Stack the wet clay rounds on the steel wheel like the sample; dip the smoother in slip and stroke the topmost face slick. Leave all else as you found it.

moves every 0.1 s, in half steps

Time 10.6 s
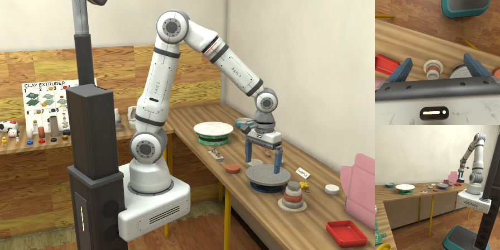C519 R559642550500600500434500576110e486527559

hold
B502500503
B506500512
B511500527
R501500503 B516501544
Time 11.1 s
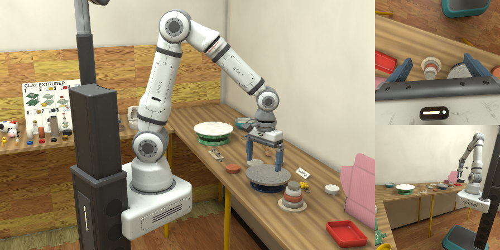C519 R562642555500600500432500574110e488527561

R501500503 B522501559
B527502574
B530502587
R499500502 B533503597
R499500502 B535504604
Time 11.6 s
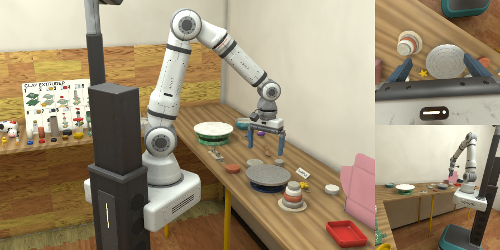C519 R568642584500600500420500560110e495527578

B536505608
B535504609
B534507607
B534510596
B527505582
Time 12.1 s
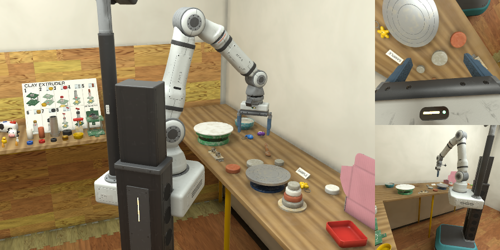C519 R565642639500600499404501529110e499527604

B523508567
R498500499 B520513540
B513511527
R507500490 B507512514
hold
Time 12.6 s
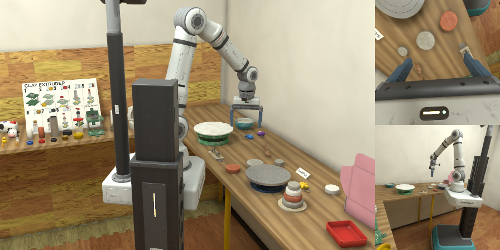C519 R560643657500600500401500516110e498527617

hold
hold
R505510498 B500500500
R509526500500500500486
R521550498
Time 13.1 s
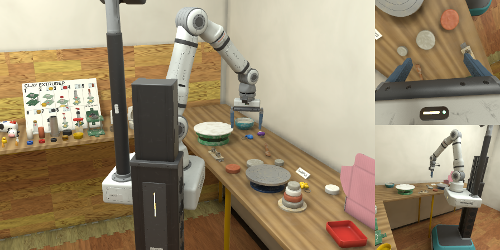C519 R562646658500600500401500516107e501527619

R527568492
R532584492
R536590494
R536588494
R531578494
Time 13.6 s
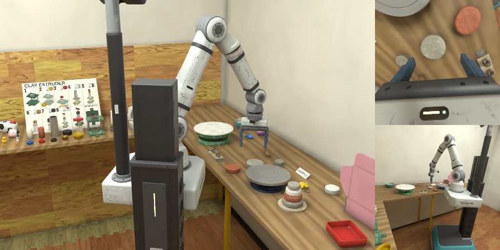C519 R570669655500600500401500516096e519535628

R521556496
R514534498
R505514498
R503504499
hold
hold
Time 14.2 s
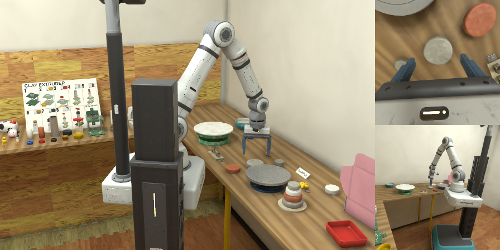C519 R573675655500600500401500516096e527540630

R500514500
R498530499
R497546501
R499552502
R500548500
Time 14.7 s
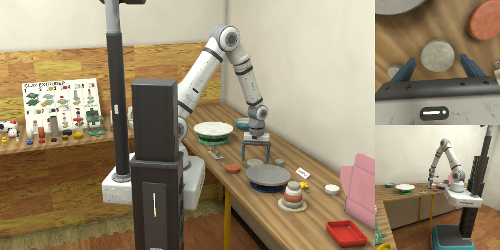C519 R573685655500600500401500516096e532544634

R500536500
R498518499
R500506500
hold
R500500500500500500477
hold
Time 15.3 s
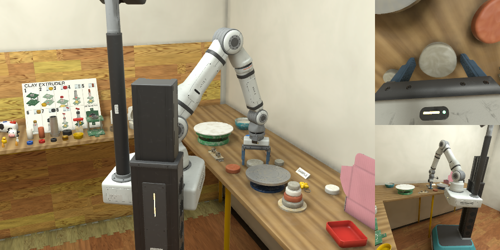C519 R573689655500600500401500516096e536547635

hold
hold
hold
hold
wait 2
R501486498
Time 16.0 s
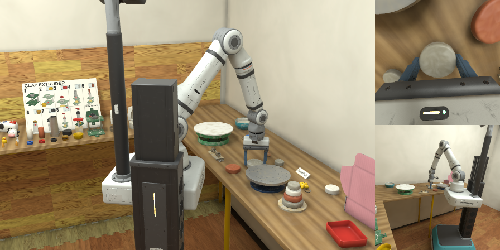C519 R573689655500600500401500516074e535547635

R502470496
R502446486
R502428470
R506424446
R510436423
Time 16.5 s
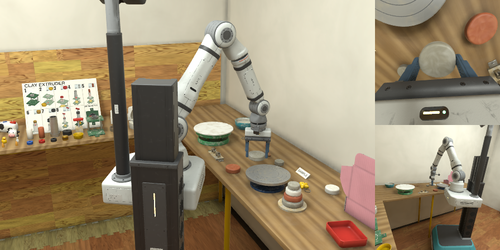C519 R574675649500600500401500516074e527539627

R511456406
R512470400
R512480398
R512490398
R511504402
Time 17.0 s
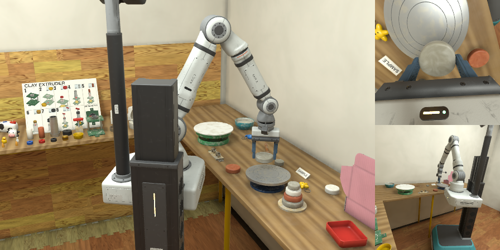C519 R577667623500600501401500516074e522534613

R510514413
R506522442
R504522471
R502514490
hold
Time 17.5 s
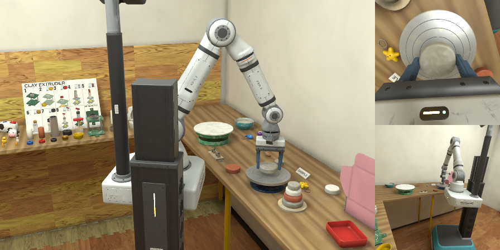C519 R578672609500600500401500516074e526536607

hold
hold
R499506502
R499514502
R499516502
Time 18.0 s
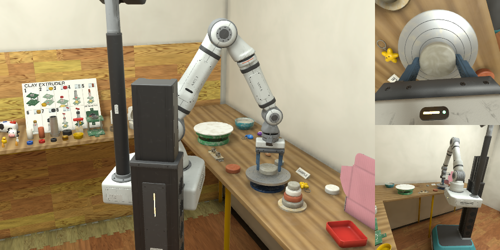C519 R578674609500600500401500516074e528537607

R500512500
R498508499
R500506500500500500512
hold
hold
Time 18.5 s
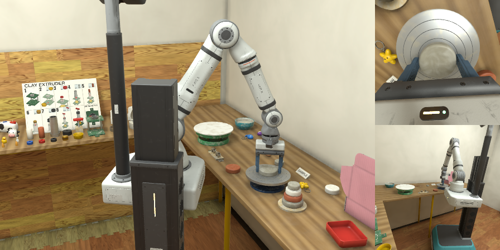C519 R578676609500600500401500516082e530538607

hold
hold
hold
R500486500
R497472503
R487456514
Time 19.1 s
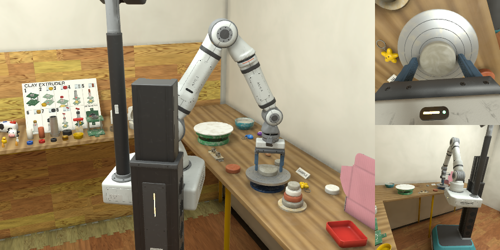C519 R578673609500600500401500516086e527536607

R474450528
R455462548
R439484565
R431504572
R430516574
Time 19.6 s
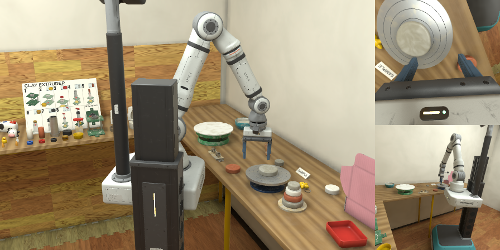C519 R566666623501600500401501516086e514531612

R430522574
R433528573
R438534566
R445538559
R465534539
